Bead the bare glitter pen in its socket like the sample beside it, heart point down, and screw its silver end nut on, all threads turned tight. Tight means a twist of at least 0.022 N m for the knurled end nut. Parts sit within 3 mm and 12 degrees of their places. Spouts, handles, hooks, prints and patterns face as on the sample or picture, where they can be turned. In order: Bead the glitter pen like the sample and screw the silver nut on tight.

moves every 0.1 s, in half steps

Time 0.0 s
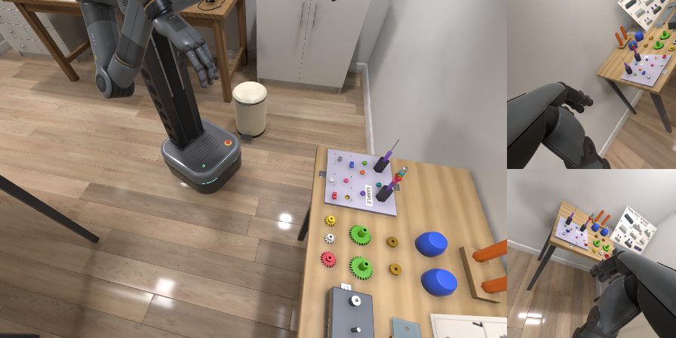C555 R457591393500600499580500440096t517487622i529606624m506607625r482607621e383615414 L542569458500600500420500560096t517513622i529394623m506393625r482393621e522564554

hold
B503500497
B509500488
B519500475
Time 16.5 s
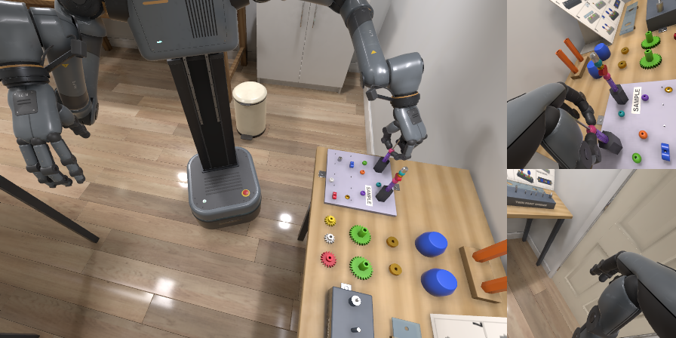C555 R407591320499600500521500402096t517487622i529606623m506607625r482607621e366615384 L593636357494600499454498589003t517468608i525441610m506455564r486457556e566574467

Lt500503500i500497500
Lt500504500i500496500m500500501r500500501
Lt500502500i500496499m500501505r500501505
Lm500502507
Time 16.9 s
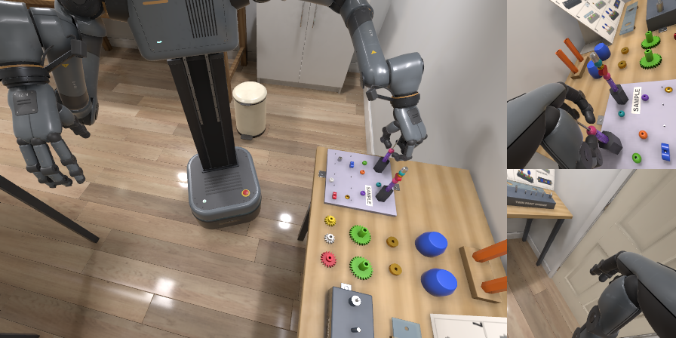C555 R407591320499600500521500402096t517487622i529606624m506607625r482607621e366615384 L593636357494600499454498589008t517471607i525438610m506455564r486457557e566574467

Lt501500500m500501508r500501505
Lm500500506r500501505
Lr500501505
Lm500500502r500501504
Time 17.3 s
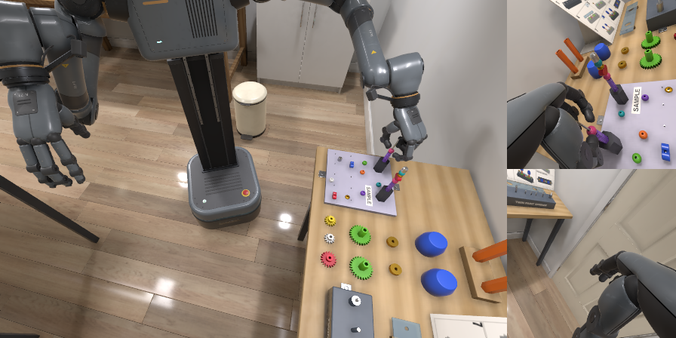C555 R407591320499600500521500402096t517487622i529606623m506607625r482607621e366615384 L593636357494600499454498589009t517471607i526436609m506456573r487459564e566574467

hold
Lm500500501
L500496500
L500482500500494500500
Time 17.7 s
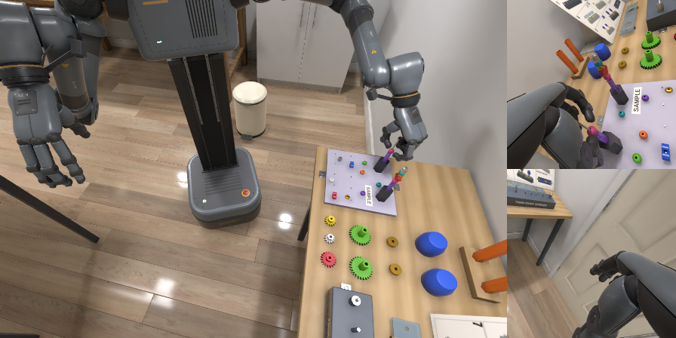C555 R407591320499600500521500402096t517487622i529606623m506607625r482607621e366615384 L593636357494600499453498588009t517471607i526436609m506456575r487459566e566574467

L497464501501490498500
L494446499501484498500e504482500
L484440491503480499500e507480495
L459452475503476499500e511490476
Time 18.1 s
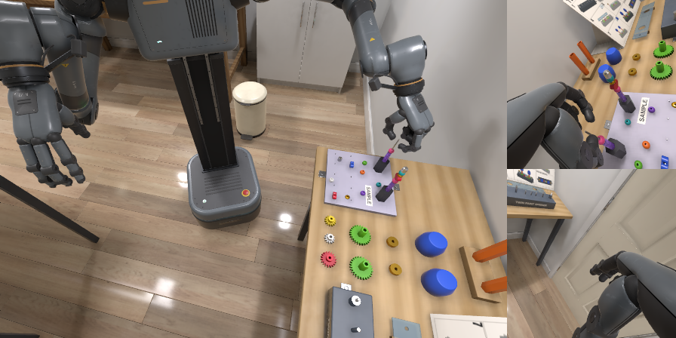C555 R407591320499600500521500402096t517487622i529606624m506607625r482607621e366615384 L591624355495600499442498581009t517471607i526436609m506456575r487459566e567571467

L436470460501472498500e512502461
L423490453501472498500
L420500451501472498500
L419504453501472498500
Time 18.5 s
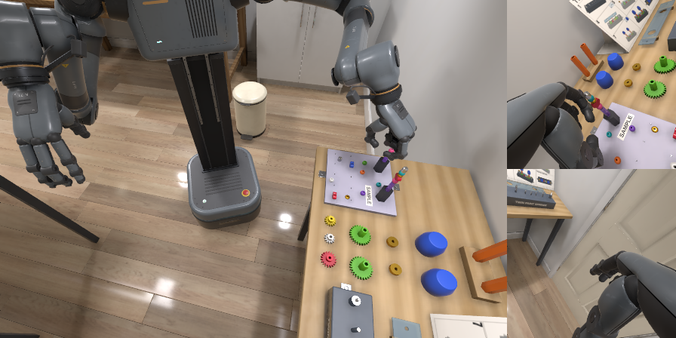C555 R407591320499600500521500402096t517487622i529606624m506607625r482607621e366615384 L575622345497600499426498567009t517471607i526436609m506456575r487459566e570574456

L419506453501472498500
L419508453501472498500
L423514453501472498500
L436536460501472498500
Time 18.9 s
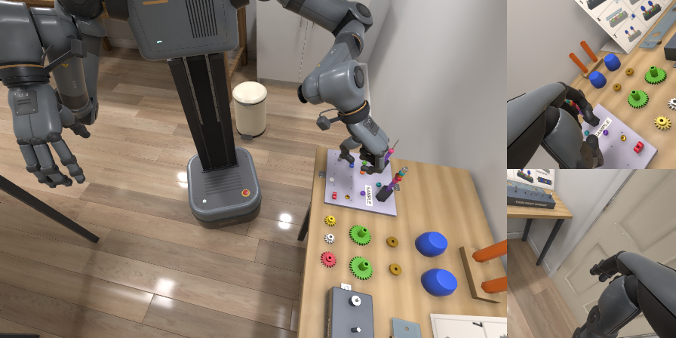C555 R407591320499600500521500402096t517487622i529606623m506607625r482607621e366615384 L558625335498600499414499550009t517471607i526436609m506456575r487459566e568584437

L452562471501472498500
L475582488500472500500
L494586499500474500500
L501576503501478498500e479528488
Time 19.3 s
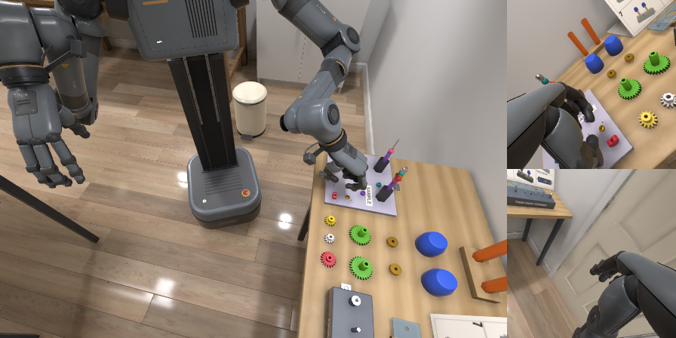C555 R407591320499600500521500402096t517487622i529606624m506607625r482607621e366615384 L553642333499600500405499532009t517471607i526436609m506456575r487459566e561595428

L500556500501484498500
L500536500500490500500
L500522500500494500500
L499510502
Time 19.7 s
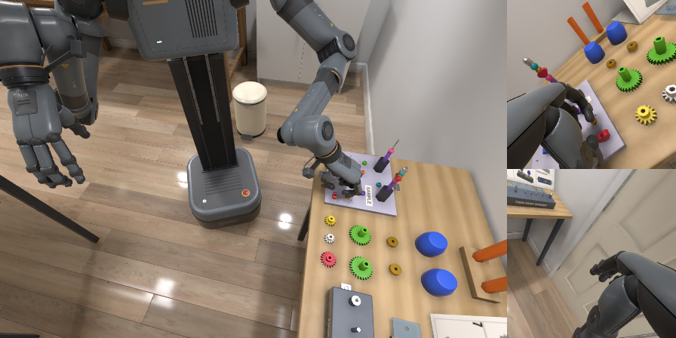C555 R407591320499600500521500402096t517487622i529606623m506607625r482607621e366615384 L553649332500600500403500525009t517471607i526436609m506456575r487459566e558599426

hold
L502500501
hold
hold
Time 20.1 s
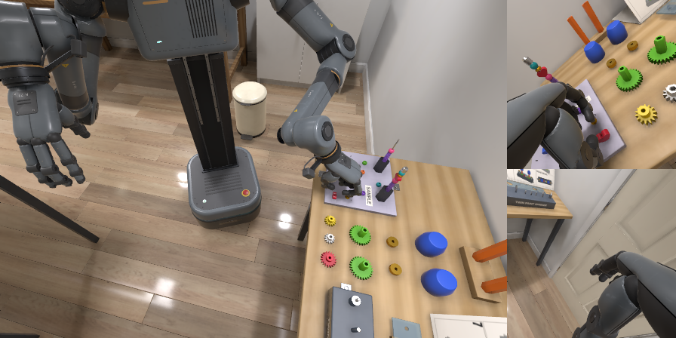C555 R407591320499600500521500402096t517487622i529606623m506607625r482607621e366615384 L553649333500600500403500525009t517471607i526436609m506456575r487459566e558599426

L498514499
L497528496
L499532497
L499530497
